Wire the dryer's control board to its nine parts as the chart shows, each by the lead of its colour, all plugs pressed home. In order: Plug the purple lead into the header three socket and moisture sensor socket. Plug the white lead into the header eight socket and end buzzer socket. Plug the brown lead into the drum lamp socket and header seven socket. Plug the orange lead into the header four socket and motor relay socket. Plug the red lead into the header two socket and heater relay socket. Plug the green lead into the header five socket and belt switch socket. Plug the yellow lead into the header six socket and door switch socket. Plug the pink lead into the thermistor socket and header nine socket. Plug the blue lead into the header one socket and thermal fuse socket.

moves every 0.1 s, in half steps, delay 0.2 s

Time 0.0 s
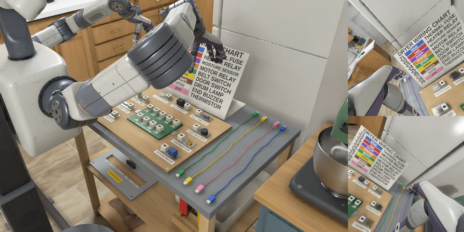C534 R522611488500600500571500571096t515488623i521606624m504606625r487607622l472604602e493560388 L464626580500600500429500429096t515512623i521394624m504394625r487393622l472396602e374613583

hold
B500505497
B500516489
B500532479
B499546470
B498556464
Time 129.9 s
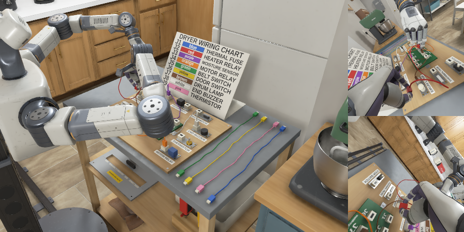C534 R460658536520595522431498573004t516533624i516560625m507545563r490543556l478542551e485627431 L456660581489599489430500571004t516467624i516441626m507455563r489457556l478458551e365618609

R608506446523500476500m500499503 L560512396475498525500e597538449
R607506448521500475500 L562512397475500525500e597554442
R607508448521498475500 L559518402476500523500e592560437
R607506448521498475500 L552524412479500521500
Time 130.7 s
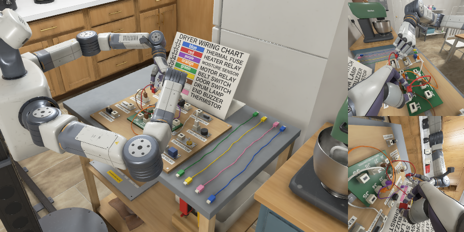C534 R503660516547574548429499571004t516533624i516560626m507544565r490542558l478541553e477639401 L477666542460582460429500571004t516467624i516441626m507455563r489457556l478458551e400633588

R531502485508500491500 L500548500
R516500493 L500530500
L500516500
hold
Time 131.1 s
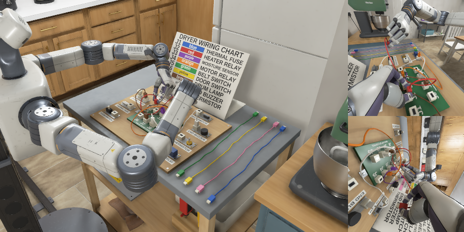C534 R515660510554565554429500571004t516533624i516560626m507544565r490542558l478541553e475641396 L478678539457580458429500571004t516467624i516441626m507455563r489457556l478458551e403641585

hold
hold
L498502499497498501500
L497504498496496500500
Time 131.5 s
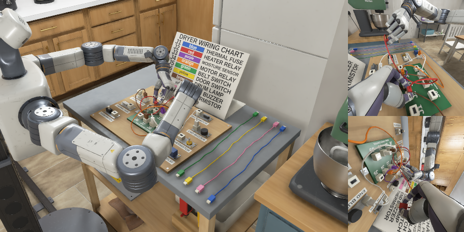C534 R516660510554564554429500571004t516533624i516560626m507544565r490542558l478541553e474642396 L478680539458580458429500571004t516467624i516441626m507455563r489457556l478458551e403642585

L498508499
L498508499
L501508498
L500506500501500498500
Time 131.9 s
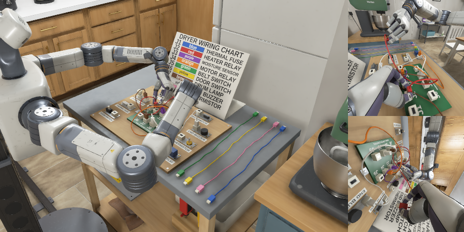C534 R516660510554564554429500571004t516533624i516560626m507544565r490542558l478541553e474642396 L478681539458579456428501569004t516467624i516441626m507455563r489457556l478458551e402643586

L498504499508500491500
Rt501505498i500495498r500500501l500500501 L497500498515500481500
L495498497520500477500e477474528
L495498497523500476500
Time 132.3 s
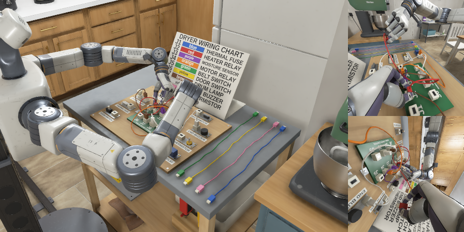C534 R516660510554564554429500571004t516533624i516560626m507544566r490542558l478541553e474642396 L478682538462582458428502569002t516466624i516443625m507455563r489457556l478458551e401644587

L495500497524500477500
L497500498523500476500
R500500500 L497500498523500476500
L497498498522500478500
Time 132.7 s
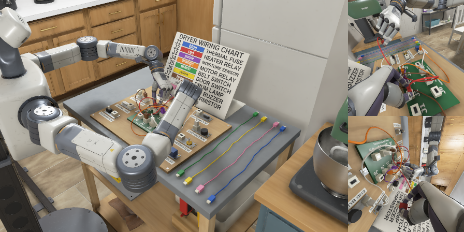C534 R516660509554564554429500571004t516533624i516560625m507544566r490542559l478541553e474641396 L478682538475593471429503570002t516465624i516443625m507455563r489457556l478458551e396639592

L497500498515500485500
hold
L502502501
hold
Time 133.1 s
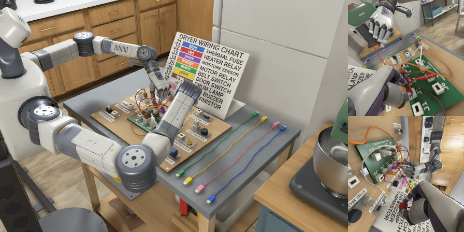C534 R516660509554564554429500571004t516533624i516560625m507544566r490542559l478541553e474641396 L478681538487598483429503570003t517466624i516442626m507455563r489457556l478458551e393634595

hold
L502502501499502502500
L502504501498502503500t500483495i503516494
L504506500496502503500t500482494i503517493
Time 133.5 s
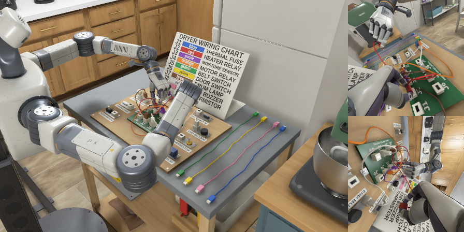C534 R516660509554564554429500571004t516533624i516560625m507544566r490542559l478541553e474641396 L478681538487598483429503570004t517467624i516442626m507455563r489457556l478458551e393634595

L503508499
L500510500497500501500i502518493
L497510501
L499510502498500499500
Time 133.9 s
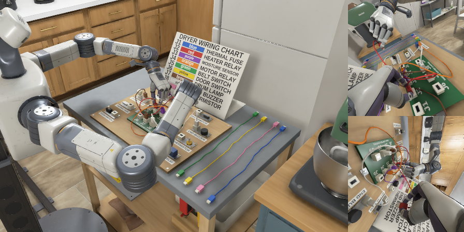C534 R516660509554564554429500571004t516533624i516560625m507544566r490542559l478541553e474641396 L478682538486597481430504571003t517467624i516442625m507455563r489457556l478458551e394635595

L500512500
hold
hold
hold
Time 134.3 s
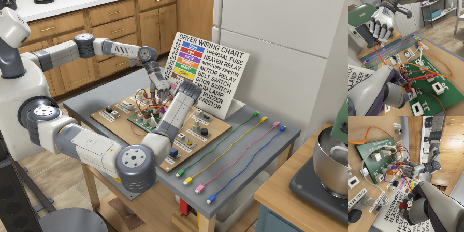C534 R516660509554564554429500571004t516533624i516560625m507544566r490542559l478541553e474641396 L478682538487597480430505571003t517466624i516441625m507455563r489457556l478458551e393636595

L502510501497500501500t501474489i505526488r500500501
L501510503t501469486i506531484
L501512503495502502500
L499512502496502500500i506531483
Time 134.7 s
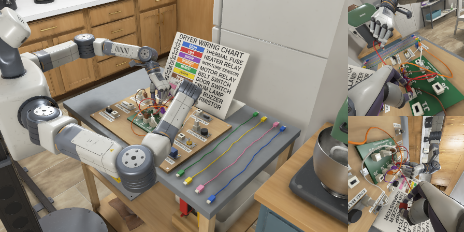C534 R516660509554564554429500571004t516533624i516560625m507544566r490542559l478541553e474641396 L478682538486597479430506571003t517466624i516442625m507455563r490457556l478458551e393637595

L500516500496502500500r500500499
L500518500497500498500
L498522499497500498500
L497524501
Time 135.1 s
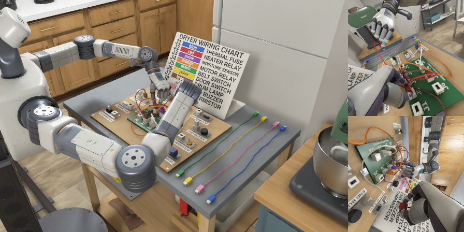C534 R516660509554564554429500571004t516533624i516560625m507544566r490542559l478541553e474641396 L478683538487596476430508571003t517466624i516442625m507455563r490457556l478458551e393638596

L498526499498500499500
L498524499498500499500
L497522498498496499500
L497522496500494500500
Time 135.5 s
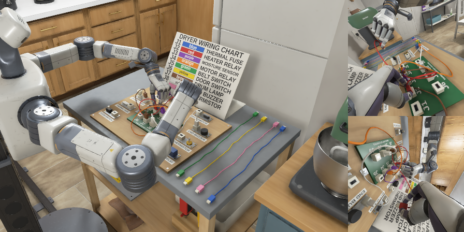C534 R516660509554564554429500571004t516533624i516560625m507544566r490542559l478541553e474641396 L478684538489596474430511571002t517465624i516441625m507455563r490457556l478458551e392640596

L497522496500500500500
L499522497500510500500t503470486i506532483
L499522497499512502500
hold
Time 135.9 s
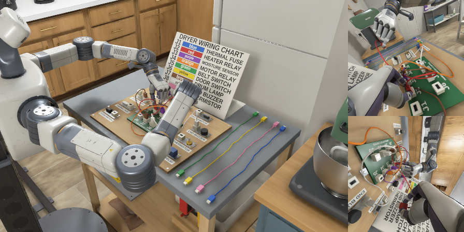C534 R515660509554564554429500571004t516533624i516560625m507544566r490542559l478541553e474641396 L478684538490596473429512570002t516465623i516441625m507455563r490457556l478458551e391641597

hold
hold
L500516496505500503500t501484494i503517493
L500510496509498505500t500501500i500501500
L503504495512496507500t500502500i500498500
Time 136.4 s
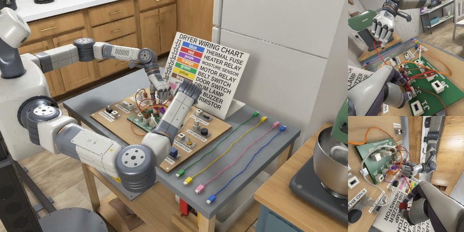C534 R516660509554564554429500571004t516533624i516560625m507544566r490542559l478541553e474641396 L478684538489596473432512572002t517465623i516441625m507455563r490457556l478458551e392642596

L502500497510496506500t500504500i499496500
L504496497507496504500
hold
L500498500
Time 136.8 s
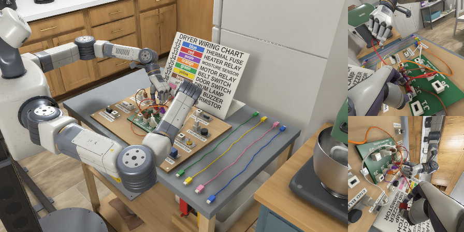C534 R516660509554564554429500571004t516533624i516560625m507544566r490542559l478541553e474641396 L478685538486597479430505571007t517468624i516438625m507455563r490457556l478458551e393639595

hold
hold
Lt499501501m500500502r500501502l500501501
Lm500501507r500502506l501502505
L500496500t498501501m500501505r500502504l500502504
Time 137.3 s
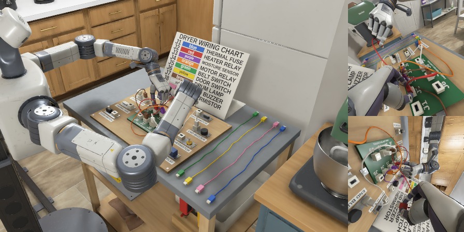C534 R516660510554564554429500571004t516533624i516560625m507544566r490542559l478541553e474641396 L478684538486597480429504571009t517470623i515436625m507455563r490457556l478458551e393638595

Rt500504500i501494499 L502488501m499501507r500503504l501502506e501486498
L503472504m499500505r500502504
L504458505m499500505l501500504
R500500504 L505446512m500500502l501500502
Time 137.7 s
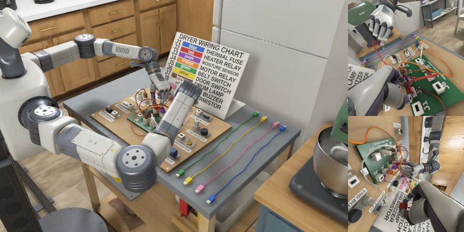C534 R516660510554564554429500571004t516532624i516560625m507544566r490542559l478541553e474641396 L478683538486597480429504571010t515471625i515436625m506457570r490460561l478461556e393637595

R497500514 L503444523m500500502r500499502l500500501
R495502534t500506498i500496498 L501450544499502502500
R493504558 L494466568498502503500e487488511
R488506583 L489478590497500505500e482490515
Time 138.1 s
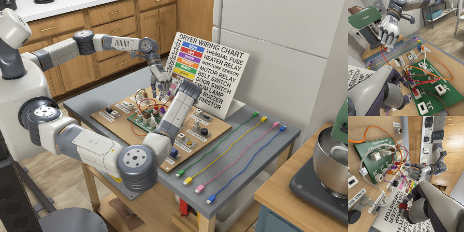C534 R516660511554564554429500571005t516532625i516559625m507544566r490542559l478541553e475642397 L479672541486597480429504571010t515471625i515436625m506457574r490460565l479461559e393632595

R486506600 L483490605498500508500
R483508608e534498588 L481496611498500508500
R485508609 L482494614498500508500
R487518598i501493498r500500499 L482496609496500507500
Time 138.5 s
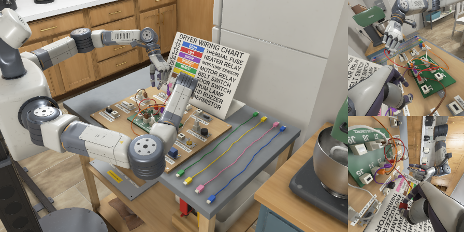C534 R513661527554564554429500571004t516533624i516560625m507544566r490542559l478541553e480642408 L476668559482596479430502571010t515471625i515436625m506457574r490460566l478461559e390631597

R488536578t501507498i501492498m500500499l501500499 L483496600496500507500
R493554553t501509498i501491498m500501498r500500498l501501498 L485496583499500506500
R497568526t501508498i501493498 L491498557500500504500
R498568508t501505499i501495499e499526506 L496498532
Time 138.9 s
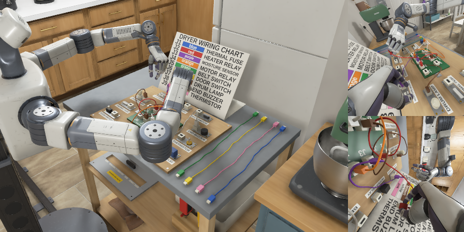C534 R511666545554564554429500571004t516533624i516560625m507544565r490542558l478541553e485642424 L473667580478595476429501571010t515471625i515436625m506457574r490460566l478461559e389632598

R497560501m500499501l500500501e497524501 L498500512501500503500
R498544499r500500501e498516499
R500528500m500499502l500499501e498512499
R500514500e500504500 L500500500
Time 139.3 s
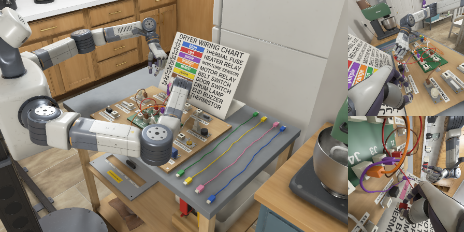C534 R510678547554564554429500571004t516533624i516560626m507544564r490542557l479541552e485647427 L472667585476594476429500571010t515471625i515436625m506457574r490460566l478461559e390632597

R500504500
hold
hold
hold
